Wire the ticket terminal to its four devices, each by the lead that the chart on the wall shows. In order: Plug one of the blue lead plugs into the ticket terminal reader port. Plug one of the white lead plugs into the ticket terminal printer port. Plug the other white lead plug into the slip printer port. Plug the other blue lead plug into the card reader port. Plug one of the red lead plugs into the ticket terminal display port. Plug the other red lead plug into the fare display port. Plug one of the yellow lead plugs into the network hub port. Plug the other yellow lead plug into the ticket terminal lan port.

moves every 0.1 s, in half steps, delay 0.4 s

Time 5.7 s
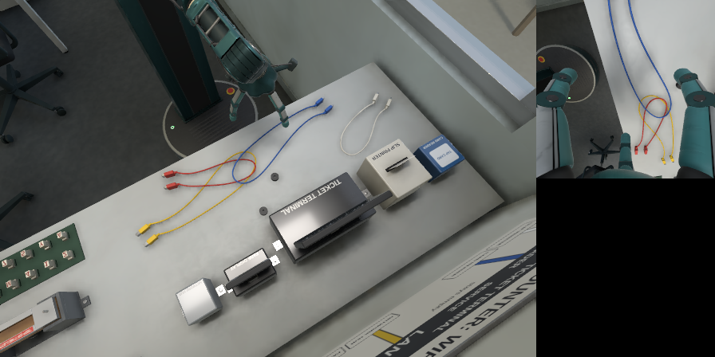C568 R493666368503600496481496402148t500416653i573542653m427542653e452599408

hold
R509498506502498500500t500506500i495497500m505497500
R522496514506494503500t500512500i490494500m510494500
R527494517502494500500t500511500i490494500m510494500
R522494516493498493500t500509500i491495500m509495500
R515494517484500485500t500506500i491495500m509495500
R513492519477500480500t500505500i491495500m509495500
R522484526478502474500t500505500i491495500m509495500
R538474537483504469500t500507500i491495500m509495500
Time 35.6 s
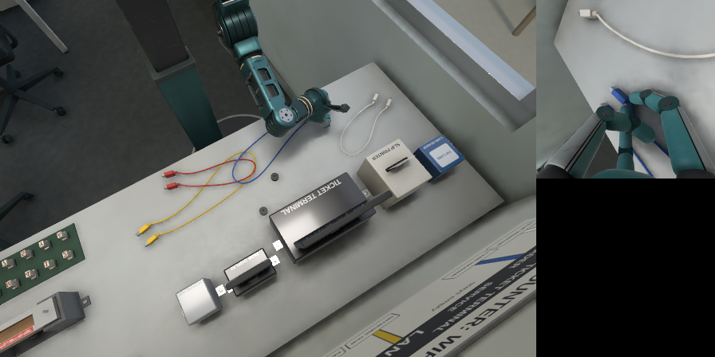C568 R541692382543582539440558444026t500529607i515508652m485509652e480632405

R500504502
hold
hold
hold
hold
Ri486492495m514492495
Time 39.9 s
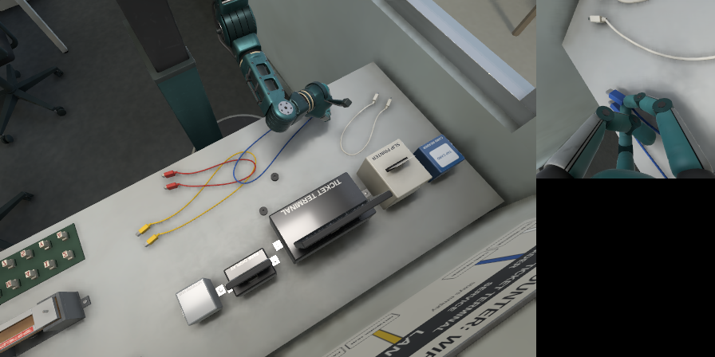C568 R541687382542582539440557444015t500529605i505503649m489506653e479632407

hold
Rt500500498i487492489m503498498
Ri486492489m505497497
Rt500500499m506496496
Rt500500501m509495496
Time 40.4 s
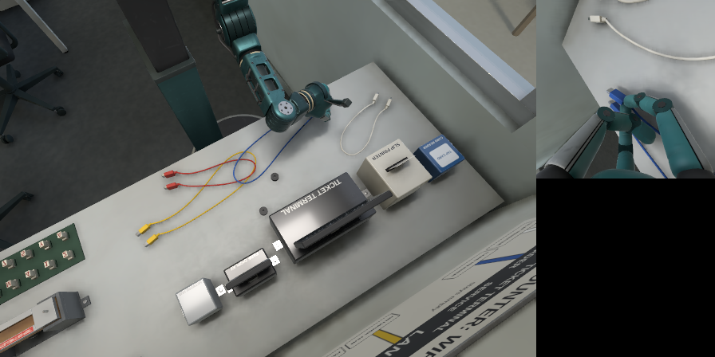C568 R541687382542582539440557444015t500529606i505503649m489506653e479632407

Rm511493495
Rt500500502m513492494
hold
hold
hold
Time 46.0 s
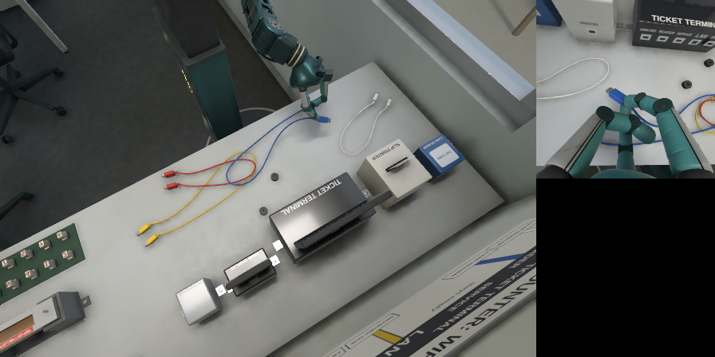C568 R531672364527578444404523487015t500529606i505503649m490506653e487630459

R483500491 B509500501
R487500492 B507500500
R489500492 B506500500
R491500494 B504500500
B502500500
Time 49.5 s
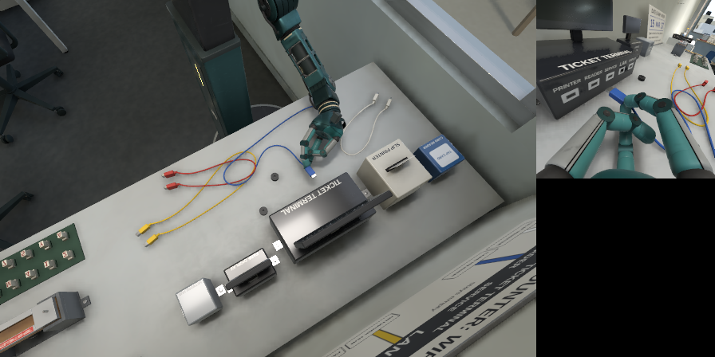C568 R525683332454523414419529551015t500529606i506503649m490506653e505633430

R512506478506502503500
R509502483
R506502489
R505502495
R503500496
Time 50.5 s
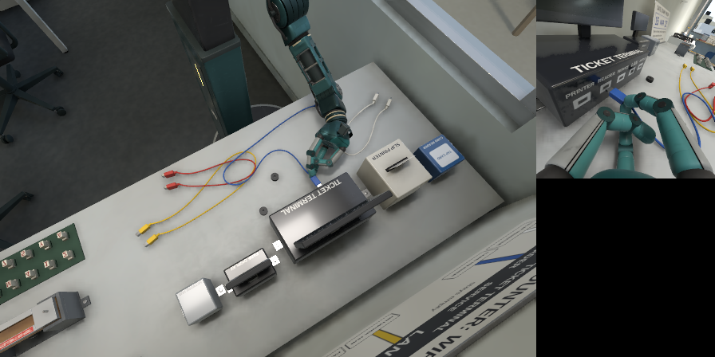C568 R529686325453525416419525553015t500529606i506503649m490506653e511631422

R502498498
R503500496500500502500
R503500494
R503500492
R503500492
R505498493
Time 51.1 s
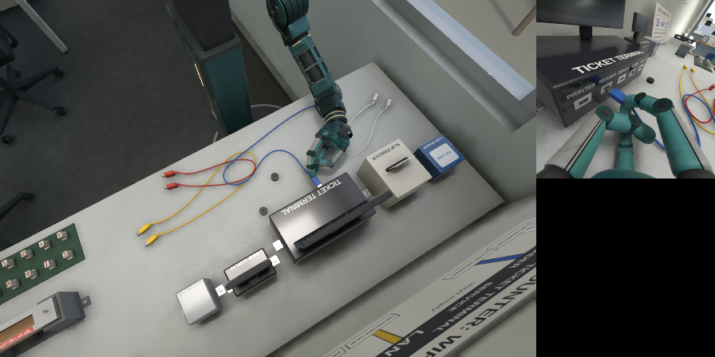C568 R529685325453524415418524552015t500529606i506503649m490506653e512631422

R505498493
hold
hold
R507496493
R507496493
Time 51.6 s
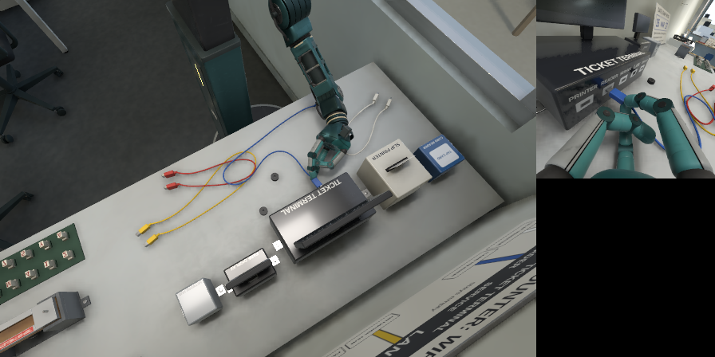C568 R529686324452524415418524553015t500529606i506503649m490506653e513631420

hold
hold
hold
R508496491
R510496490
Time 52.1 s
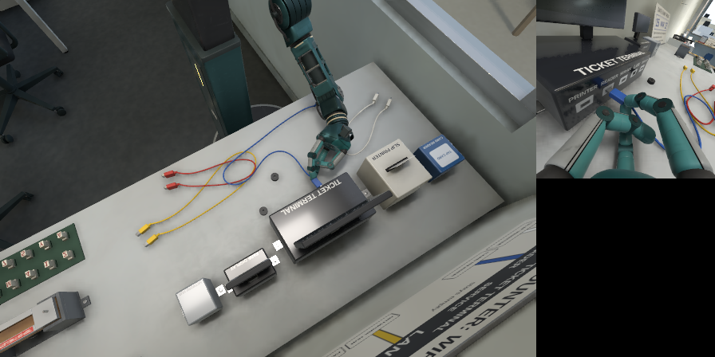C568 R529686324452524416418524553015t500529607i506503649m490506653e513630420

hold
hold
R505496497
R502496502
R499498506
R497500508
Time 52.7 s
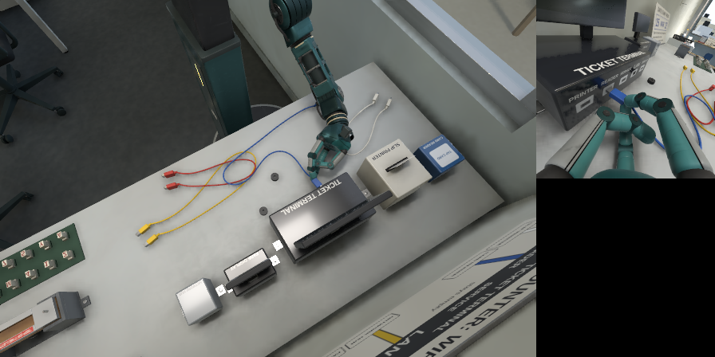C568 R529686324452524416419524553015t500529606i506503649m490506653e513630419

R495500507
hold
hold
R500500500
hold
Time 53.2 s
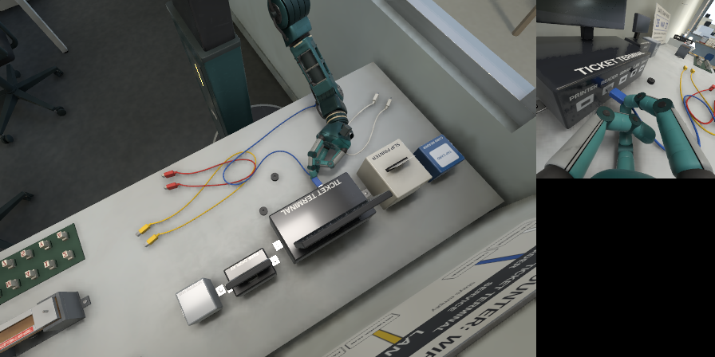C568 R529686325453524415418524552015t500529607i505503649m490506653e512631422

hold
R500500498
R501500494502500500500
R501500492504502501500
R503500492
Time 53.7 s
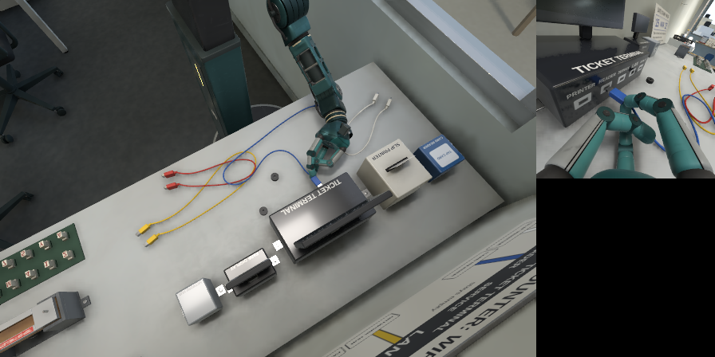C568 R529686325453524415418524552015t500529606i506503649m490506653e511631422

R505500495
R505500495
R505498493
R506498491
hold
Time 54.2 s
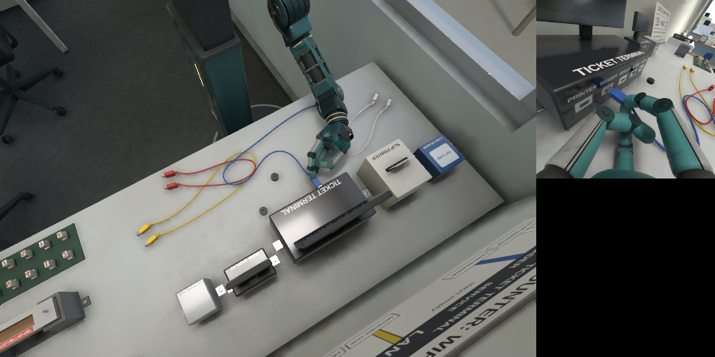C568 R529686324452525416419523554015t500529607i506503649m490506653e512631421

hold
hold
R506496491
R508496489
hold
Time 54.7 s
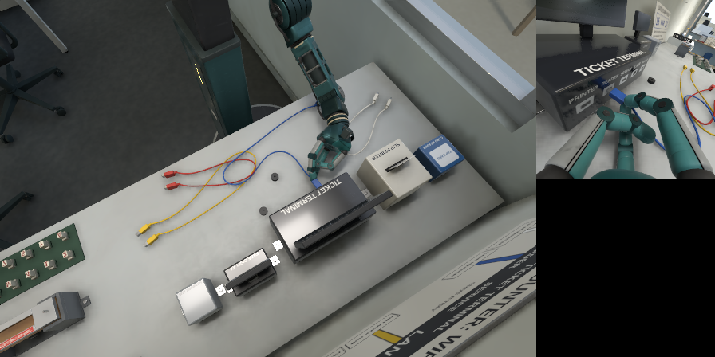C568 R529686323452526416419522554015t500529606i506503649m490506653e513630419

hold
hold
hold
R508496489
R510496488
R513496486498498498500
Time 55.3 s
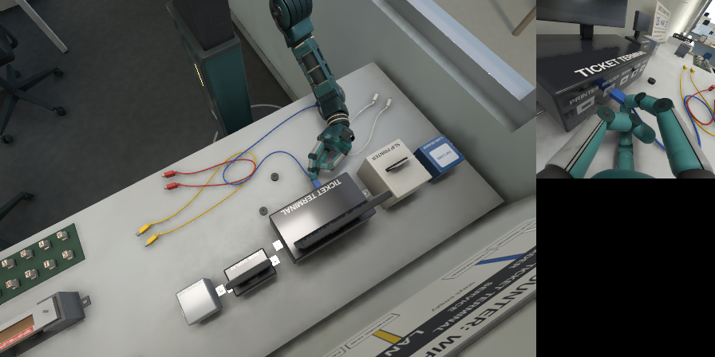C568 R529686323451526416419522554015t500529606i506503649m490506653e514630419

R513496484
R513494484m502499499
R513494482m503498498
R513494482m505497496
Rm511494494
R511496486t500500498m514492493
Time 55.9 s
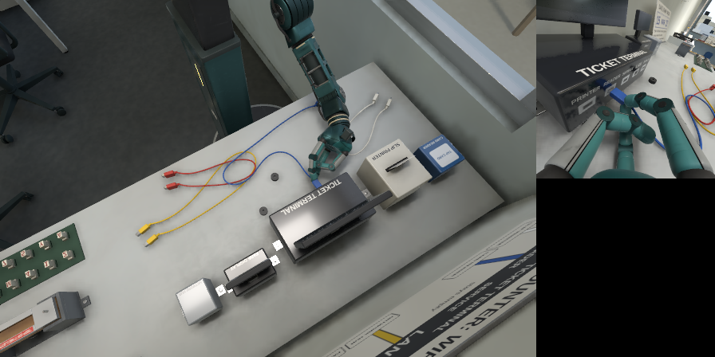C568 R530686323451526417419523554015t500529606i506503649m490506653e515630418

Rt500500497
hold
R513496484
R513496482
hold
hold
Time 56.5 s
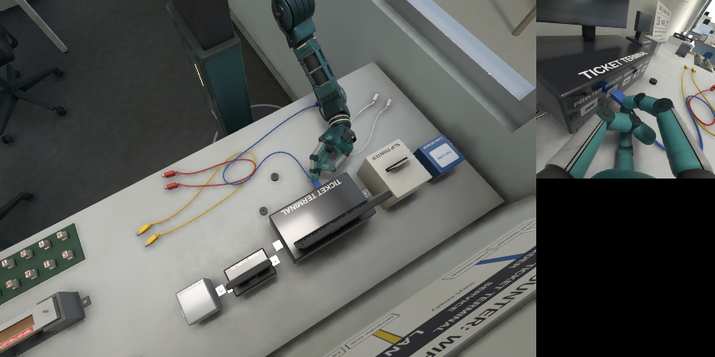C568 R530686322451526416419523554017t500529604i504502647m486508654e515629417

hold
hold
R514494480
R516494478
hold
hold
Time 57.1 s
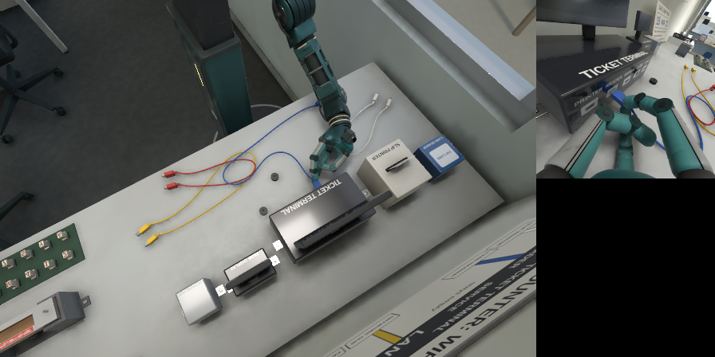C568 R530686322451526417419523554017t500529604i505503647m486508654e515629417

hold
R516494477
R519494475
hold
Rt500500503
hold
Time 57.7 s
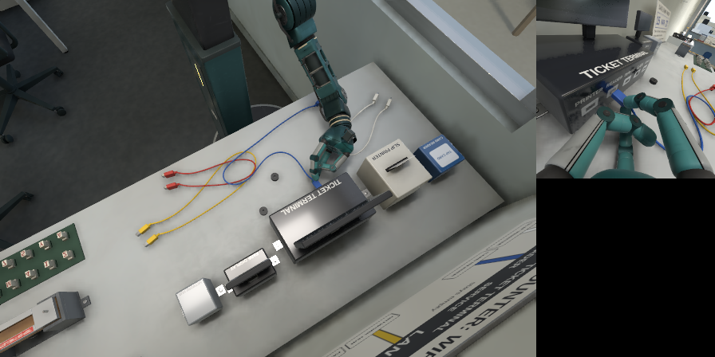C568 R530686322451526417419522555018t500529603i505503647m486508654e516629416

hold
R505500495t500500498
R505502493
hold
hold
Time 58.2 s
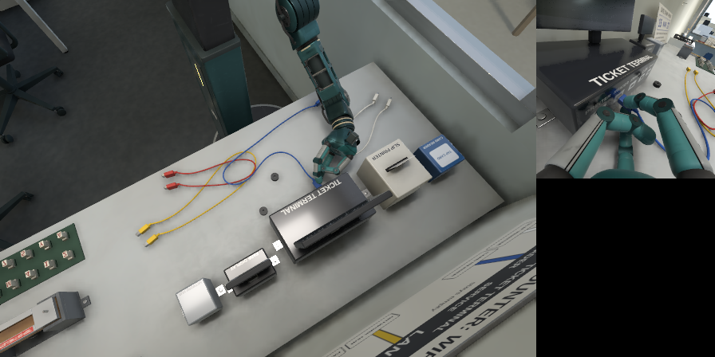C568 R532685320452525416419523554019t500529606i504503647m483510655e517628414

R505500493
hold
hold
hold
R505498495
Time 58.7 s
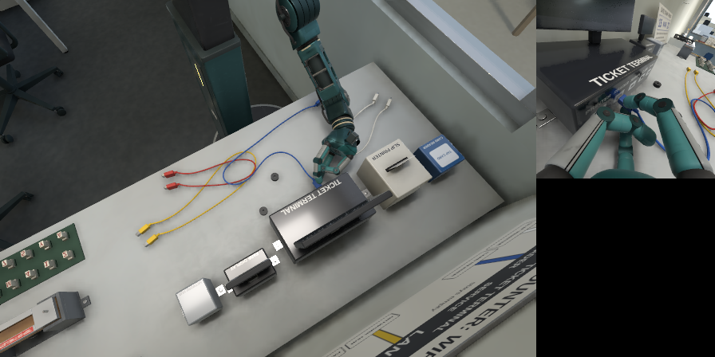C568 R532685320452525416419523554019t500529604i504503647m483510655e518628414

hold
R505496493
hold
R506498491
R504500491
R504500491
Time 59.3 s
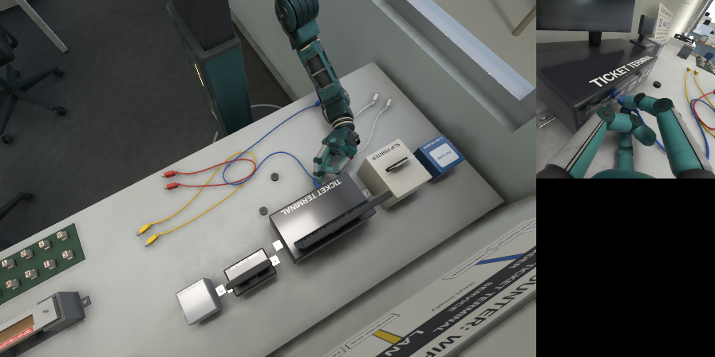C568 R533685320452525416419523554019t500529604i504502647m483510655e517628415

hold
hold
hold
hold
R501500496
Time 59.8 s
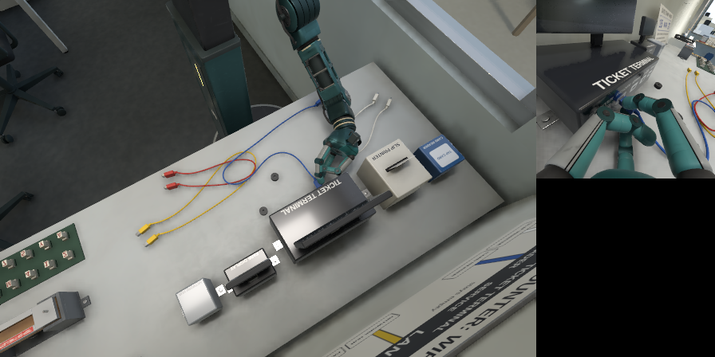C568 R533685319452525416419523553019t500529604i503502646m483510656e518628414

R498500500
hold
hold
hold
Rt500500501i510506502m497502500
